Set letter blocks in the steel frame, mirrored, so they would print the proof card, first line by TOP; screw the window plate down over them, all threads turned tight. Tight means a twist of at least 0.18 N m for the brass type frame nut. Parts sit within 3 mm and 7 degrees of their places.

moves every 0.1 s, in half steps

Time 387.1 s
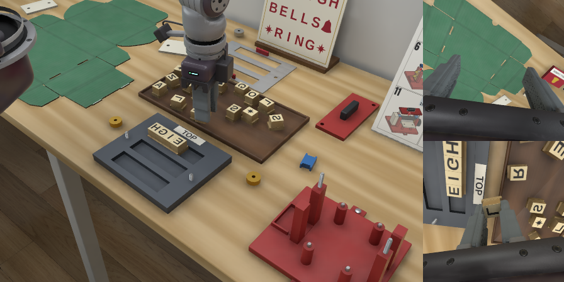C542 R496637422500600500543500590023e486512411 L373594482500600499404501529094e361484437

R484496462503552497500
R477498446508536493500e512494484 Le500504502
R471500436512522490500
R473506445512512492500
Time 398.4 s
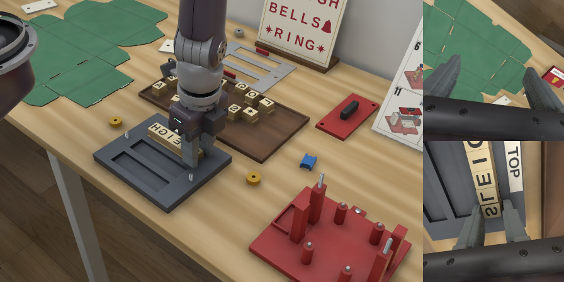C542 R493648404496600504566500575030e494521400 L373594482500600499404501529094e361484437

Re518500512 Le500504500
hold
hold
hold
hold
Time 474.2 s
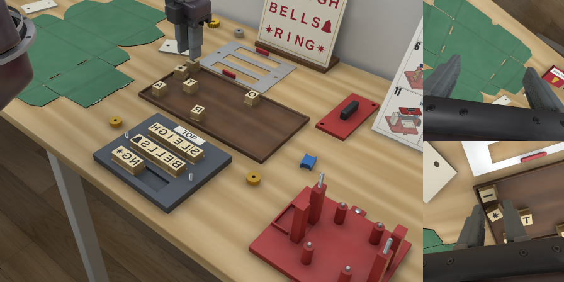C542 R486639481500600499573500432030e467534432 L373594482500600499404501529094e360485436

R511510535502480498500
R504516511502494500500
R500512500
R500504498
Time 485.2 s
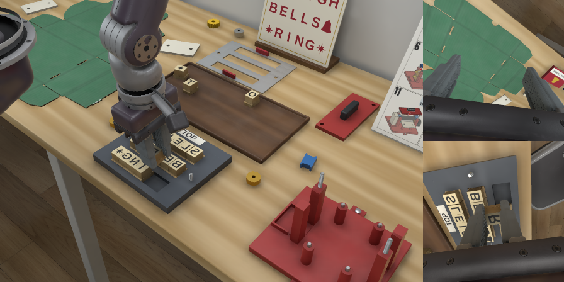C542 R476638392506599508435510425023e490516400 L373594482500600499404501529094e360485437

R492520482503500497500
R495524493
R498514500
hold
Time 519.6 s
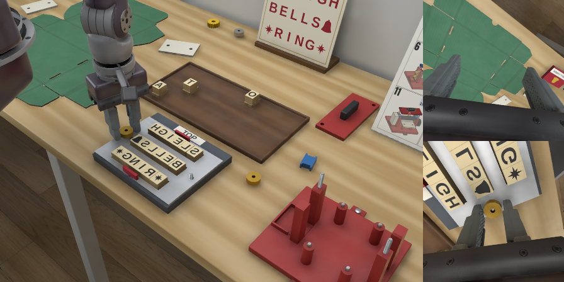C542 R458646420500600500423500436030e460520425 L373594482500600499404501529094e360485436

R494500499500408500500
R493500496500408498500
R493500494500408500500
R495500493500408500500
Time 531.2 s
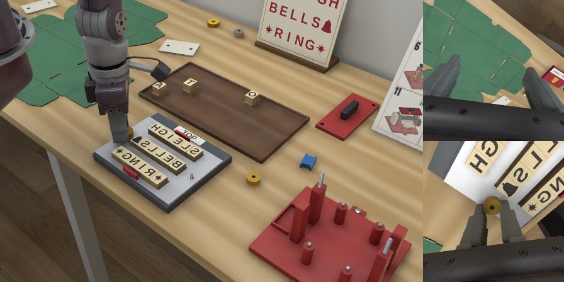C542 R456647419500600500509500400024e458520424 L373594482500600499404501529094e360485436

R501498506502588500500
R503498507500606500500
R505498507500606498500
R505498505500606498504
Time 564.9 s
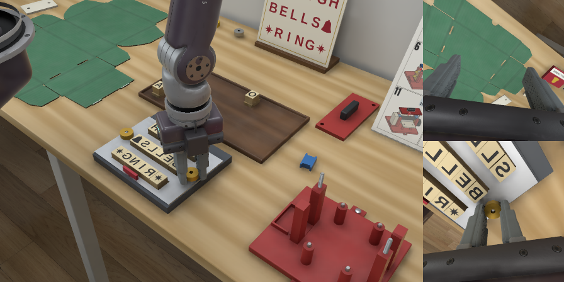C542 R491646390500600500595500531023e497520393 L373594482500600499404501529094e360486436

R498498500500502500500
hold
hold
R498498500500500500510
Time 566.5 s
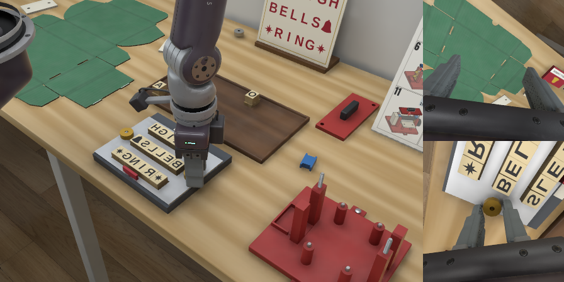C542 R493647391500600500500500600030e497520392 L373594482500600499404501529094e360486436

R502500502500446500500
R500498500500488500500
R499498496500544498500
R498498491500588498500
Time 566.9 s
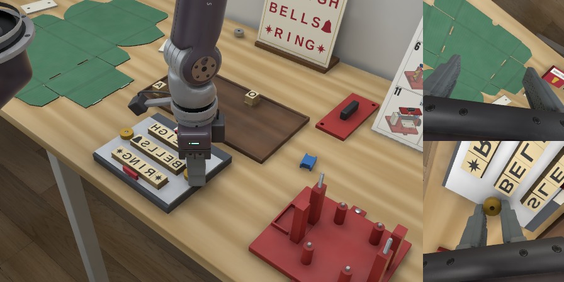C542 R493647391500600500508500600024e497520392 L373594482500600499404501529094e360486436

R496498489500606500500
R496498489500610500500
R494498490498610500500
R492498492498610500500
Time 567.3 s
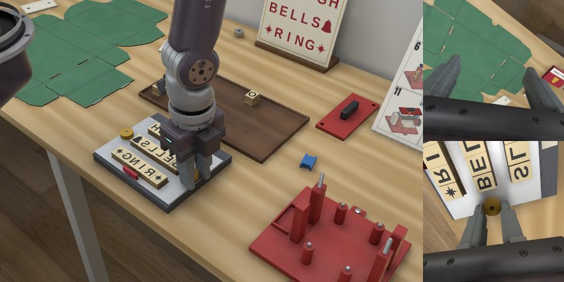C542 R492647389500600500579500561024e497520391 L373594482500600499404501529094e360486436

R491498494500608500500
R491498496500600500500
R493498496500564500500
R498498498500516500510
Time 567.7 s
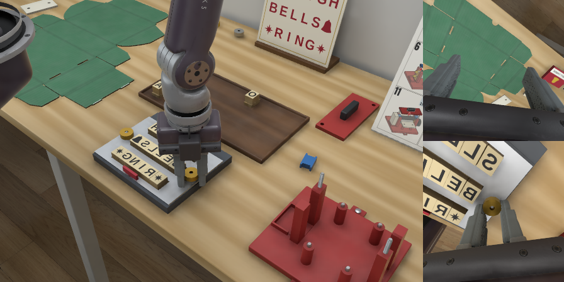C542 R491647388500600500600500507026e497520391 L373594482500600499404501529094e360486436

R502498498500458500506
R506498501500412500500
R505498503500392500500
R505498505500390500500
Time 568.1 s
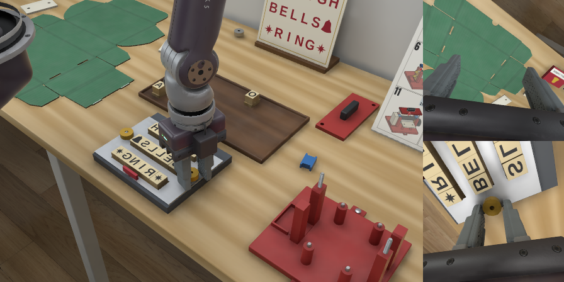C542 R492647389500600500575500566030e497520391 L373594482500600499404501529094e360486436

R505498505500392500500
R503498507500392500500
R501498506500390500500
R501498506500398500486
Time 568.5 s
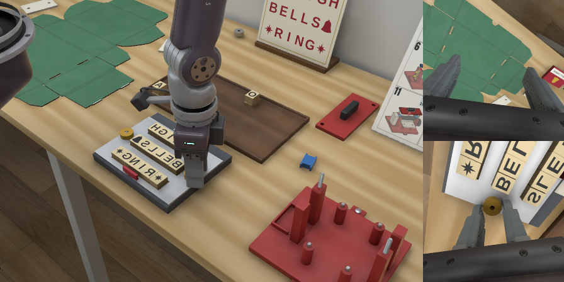C542 R493647391501600500503500600030e497520392 L373594482500600499404501529094e360486436

R499498504500436500500
R496498499500484500500
R495498495500544500500
R494498490500590500500
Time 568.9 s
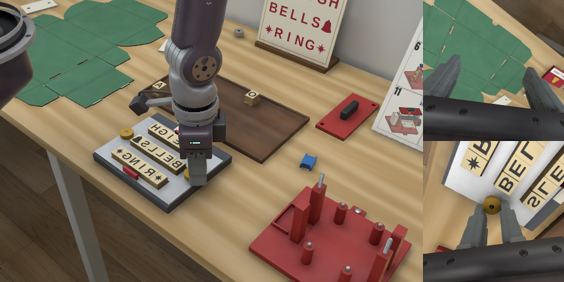C542 R494647391501600500508500600023e496520392 L373594482500600499404500529094e360486436

R492498488500608500504e509502496 Le500502500
R492498490500610500500
R490498492500610500500
R489498494500610500500
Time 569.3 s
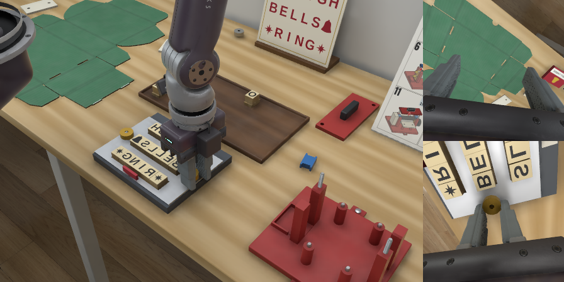C542 R493647389501600500579499562024e498520391 L373594482500600499404501529094e360486436

R489498495500610500500
R488498497500604500500
R492498500500566500500
R498498502500516500510
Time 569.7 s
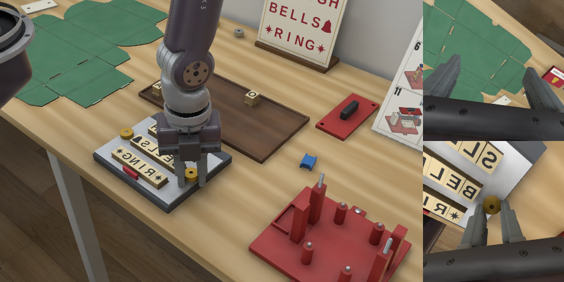C542 R491647388501600500600499508024e497520391 L373594482500600499404501529094e360486436

R502498502500458500507
R505498503502412500500
R507498504502394500500
R505498503500392500500
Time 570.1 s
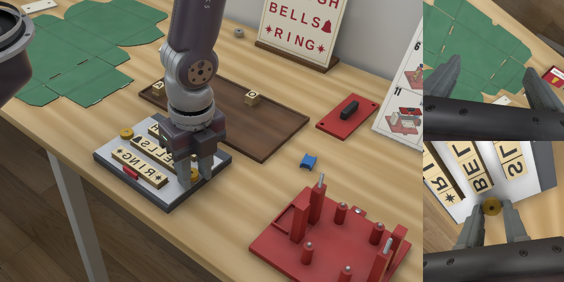C542 R492647389501600500575499566031e497520391 L373594482500600499404501529094e360486436

R505498505500392500500
R503498507500392500500
R500498508500392500500
R500498508500400500500
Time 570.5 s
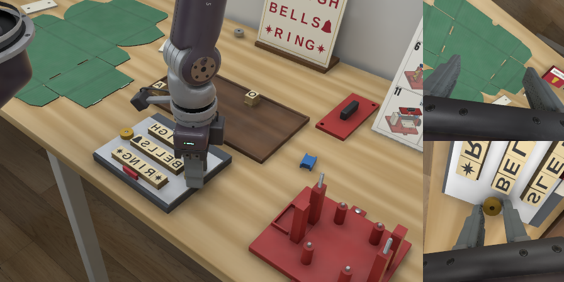C542 R493647391500600500503500600031e497520392 L373594482500600499404501529094e360486436

R499498504500438500500
R500498500500478500500
hold
hold
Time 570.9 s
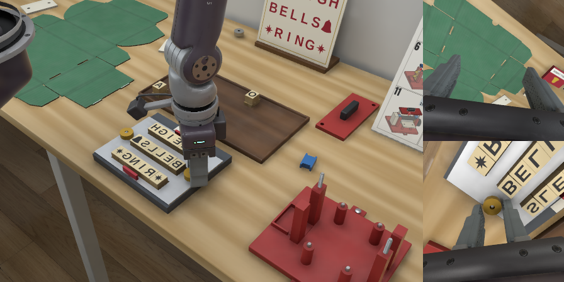C542 R493647391500600500484500599031e497520393 L373594482500600499404501529094e360486436

R498498500500500500486
R497498497500506500500
R497498495500546500500
R496498491500588500500
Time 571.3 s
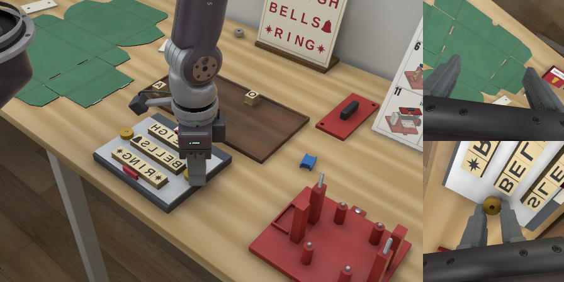C542 R493647391500600500508500600023e497520392 L373594482500600499404501529094e360486436

R494498489500606500500
R494498490500608500500
R492498492498608500504
R491498494498608500500
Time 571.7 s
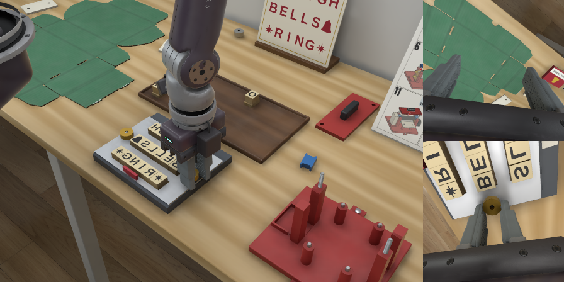C542 R492647389500600500579500562024e497520391 L373594482500600499404501529094e360486436

R489498495500608500500
R491498496500600500500
R492498498500564500500
R498498500500516500510
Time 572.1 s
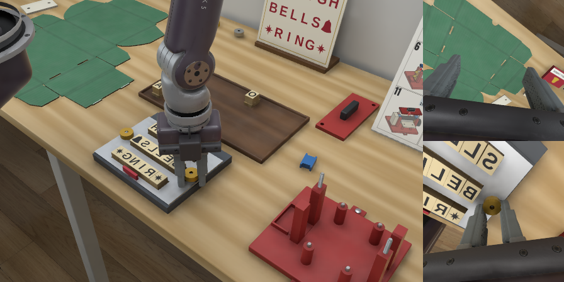C542 R491647388500600500600500508034e497520391 L373594482500600499404501529094e360486436

R502498500500458500507
R504498501500412500500
R506498501500394500500
R505498503502392500500
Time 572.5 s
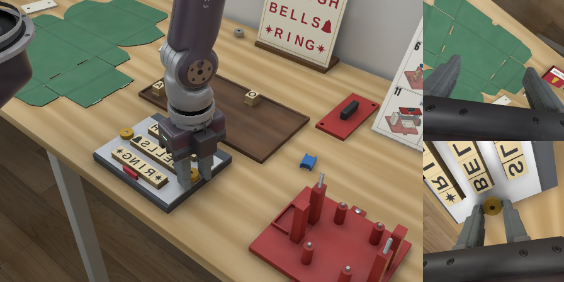C542 R492647389500600500575500566030e497520391 L373594482500600499404501529094e360486436

R505498505502392500500
R505498507500392500500e504500509 Le500502500
R502498509500392500500
R498498508500400500486
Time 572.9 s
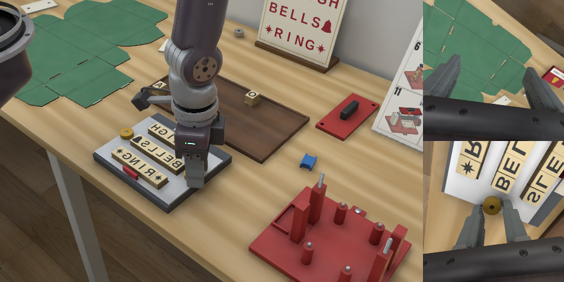C542 R493647391500600500503500600030e497520392 L373594482500600499404501529094e360486436

R497498503500436500500
R498498500500484500500
R497498495500542500500
R498498491500588500500
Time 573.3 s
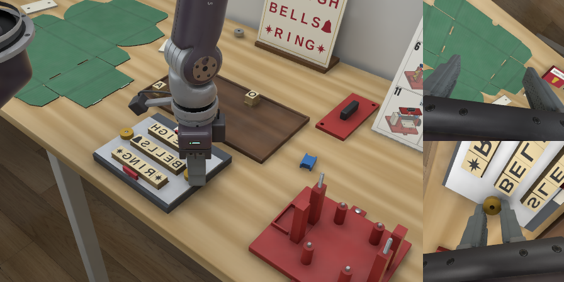C542 R493647391500600500507500600023e497520392 L373594482500600499404501529094e360486435

R496498489500608500500
R494498490498610500504
R492498490498608500500
R492498492500608500500
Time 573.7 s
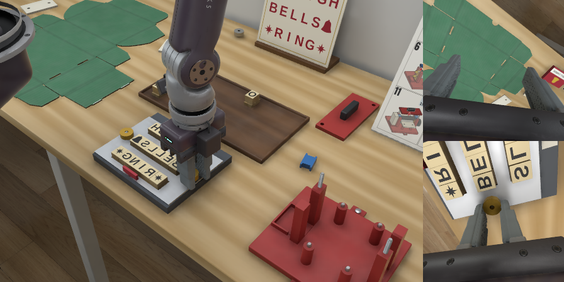C542 R492647389500600500579500562024e498520391 L373594482500600499404501529094e360486436

R491498494498608500500
R491498496498600500500
R492498498500564500500
R498498500500516500510
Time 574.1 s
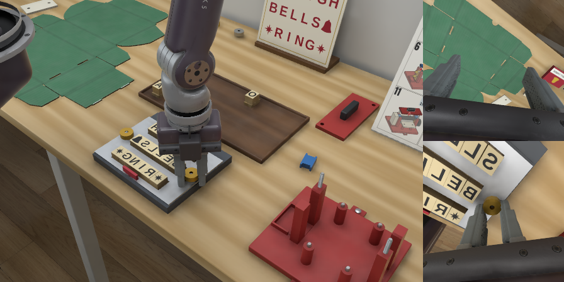C542 R491647388500600500600500508023e497520391 L373594482500600499404501529094e360486436

R502498500500458500507
R506498501500412500500
R506498501502394500500
R505498503502392500500
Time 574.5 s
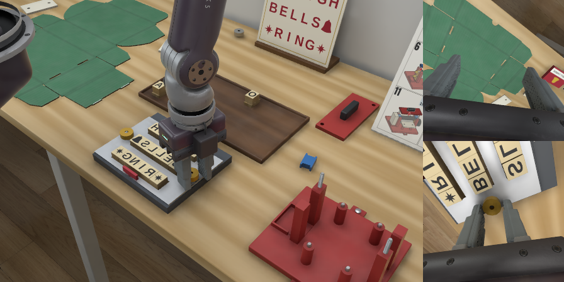C542 R492647389500600500575500566030e497520391 L373594482500600499404501529094e360486436

R505498505500392500500
R503498507500392500500
R500498508500392500500
R498498508500398500486
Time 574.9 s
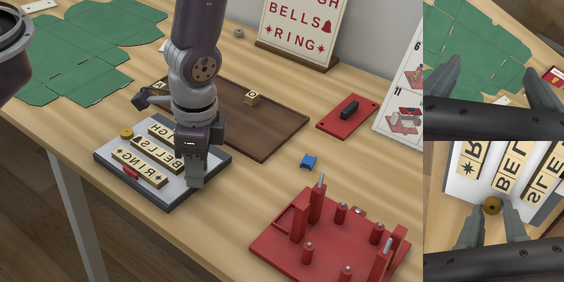C542 R493647391500600500503500600030e497520392 L373594482500600499404501529094e360486436

R499498504500436500500
R498498500500486500500
R499498496500544500500
R498498491500588500500
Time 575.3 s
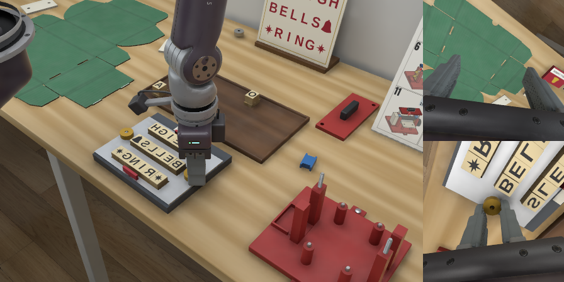C542 R493647391500600500508500600023e497520392 L373594482500600499404501529094e360486435

R496498489500606500504
R496498489498608500500
R494498490498608500500
R492498492498610500500
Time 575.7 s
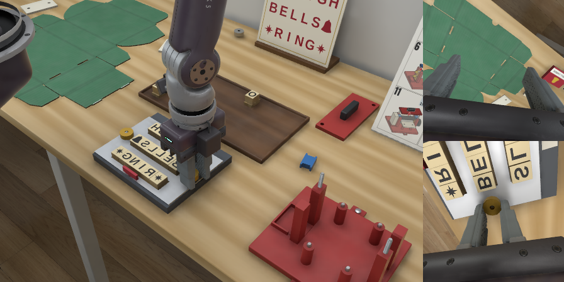C542 R492647389500600500578500562023e497520391 L373594482500600499404501529094e360486436

R491498494498610500500e505502505 Le500502500
R491498496498600500500
R495498497500562500500
R497498497500516500510
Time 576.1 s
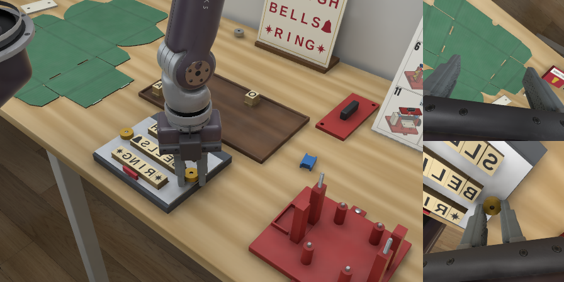C542 R491647388500600501600500508023e498520391 L373594482500600499404501529094e360486435

R502498498500458500507
R506498501500412500500
R507498504500394500500
R507498506500392500500
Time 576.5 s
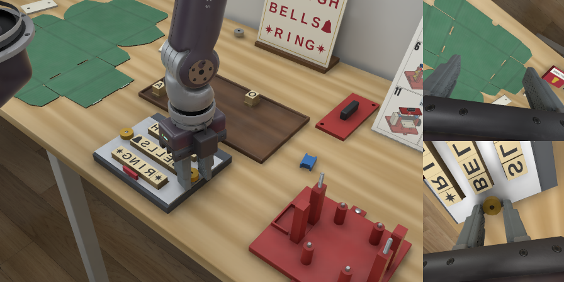C542 R493647389500600500575500566030e498520391 L373594482500600499404501529094e360486435

R505498505500392500500
R503498507500392500500
R501498506502392500500
R499498506502400500500
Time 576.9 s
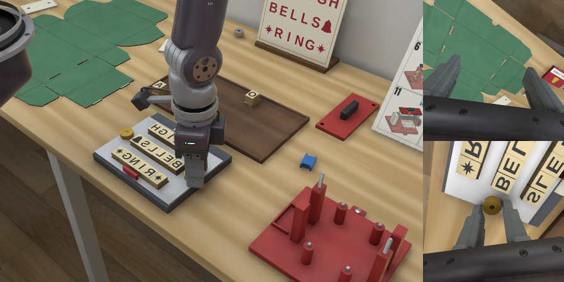C542 R493647391500600500503500600030e497520392 L373594482500600499404501529094e360486435

R499498504500438500500
R498498502500478500500
hold
hold
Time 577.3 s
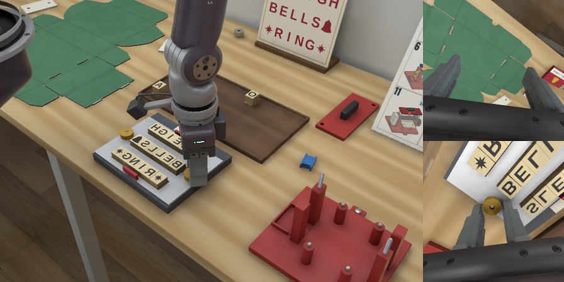C542 R493647391500600500484500599030e497520393 L373594482500600499404501529094e360486435

R498500498500500500486
R498500498500506500500
R497500493498546500500
R498500491498588500500
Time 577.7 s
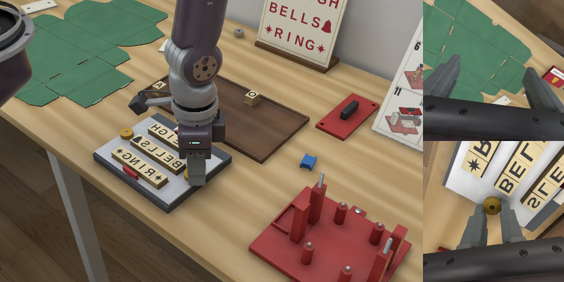C542 R493647391500600500508500600023e497520392 L373594482500600499404501529094e360486435

R496500489500606500500
R494500490500610498504
R492500490498610498500
R492500492498610500500
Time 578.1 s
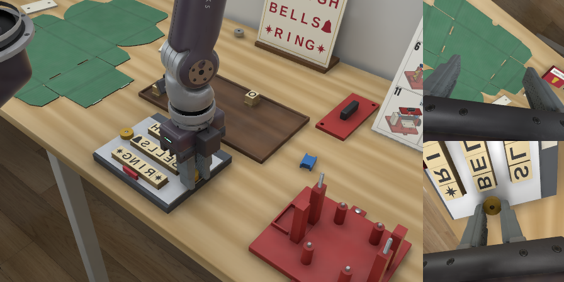C542 R492647389500600500579499562023e497520391 L373594482500600499404501529094e360486435

R489500494498610500500
R489500495498602500500
R493500496500564500500
R496500499500516500510
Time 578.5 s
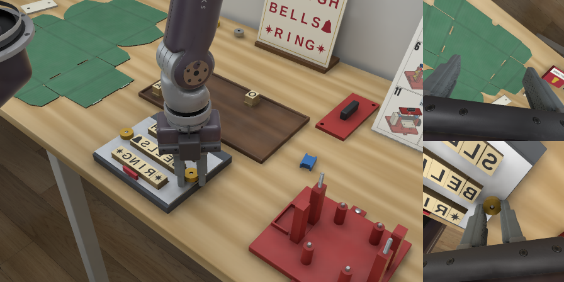C542 R491647388501600500600499507025e497520391 L373594482500600499404501529094e360486435

R502500500500458500507
R506498501500410500500
R506498501500392502500
R505498503500392502500
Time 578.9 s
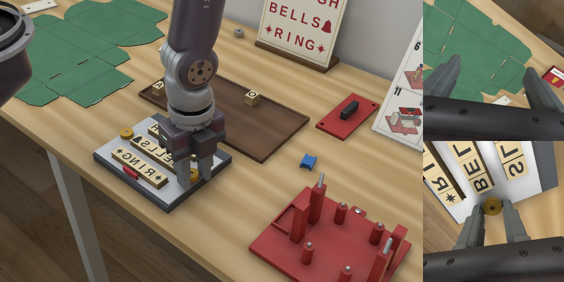C542 R492647389500600500575500566030e497520391 L373594482500600499404501529094e360486435

R505498505502392500500
R505498507502392500500
R503498507500392500500
R499498506500398500486
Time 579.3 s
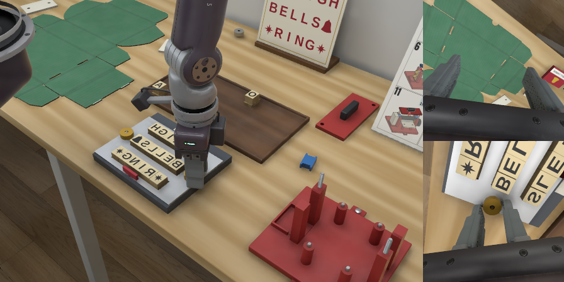C542 R493647391500600500503500600029e497520392 L373594482500600499404501529094e360486435

R497498503500436500500
R496498499500484500500
R497498495500542500500
R496498491500588500500
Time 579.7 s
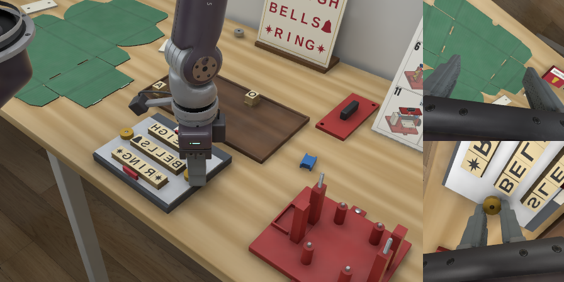C542 R493647391500600500507500600023e497520392 L373594482500600499404501529094e360486435

R494498489500608500504
R492498490498610500500
R492498492498610500500e506502501 Le500502500
R490498492500610500500
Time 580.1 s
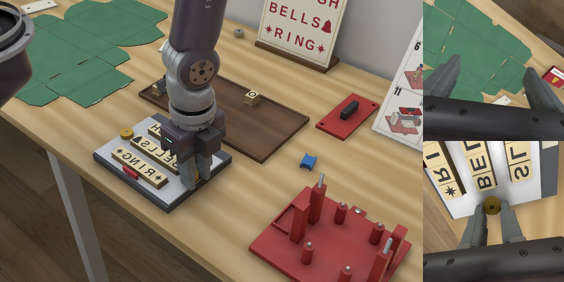C542 R492647389500600500579500562023e497520391 L373594482500600499404501529094e360486435

R489498495500610500500
R489498495498602500500
R492498498500564500500
R496498499500516500510
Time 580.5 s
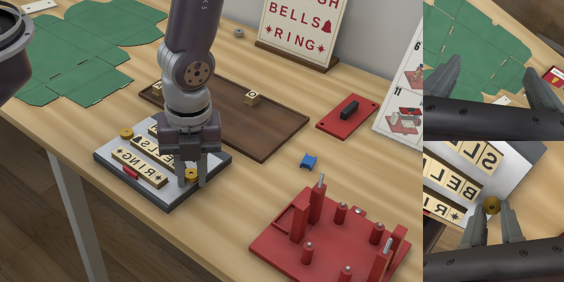C542 R491647388500600500600500507023e497520391 L373594482500600499404501529094e360486435

R502498500500458500507
R506498501502412500500
R507498504502392500500
R505498503500390500500
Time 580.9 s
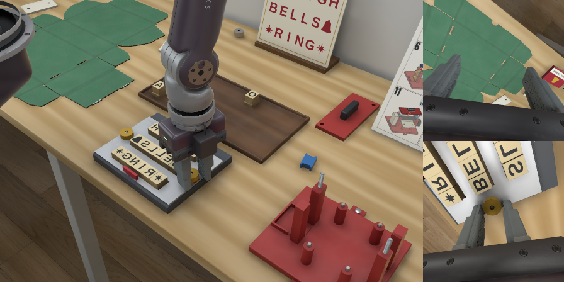C542 R492647389500600500575500566030e497520391 L373594482500600499404501529094e360486435

R503498505500392500500
R503498507500392500500
R502498509500392500500
R500498508500400500486
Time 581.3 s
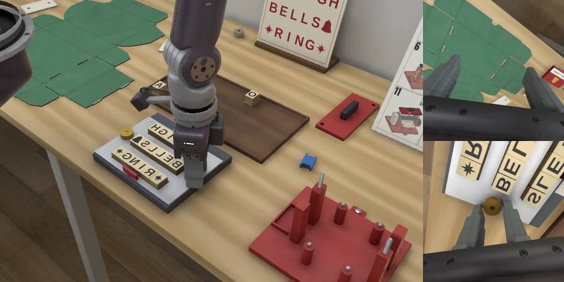C542 R493647391500600500503500600030e497520392 L373594482500600499404501529094e360486435

R499498504500436500500
R498498500500484500500
R499498496500542500500
R498498491500588500500
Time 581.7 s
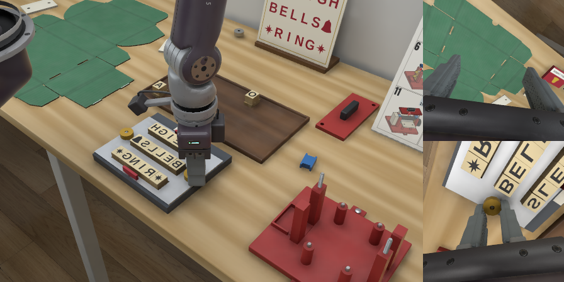C542 R493647391500600500508500600023e497520393 L373594482500600499404501529094e360486435

R496498489500608500504
R494498489500610500500
R492498490498610500500
R492498492498610500500
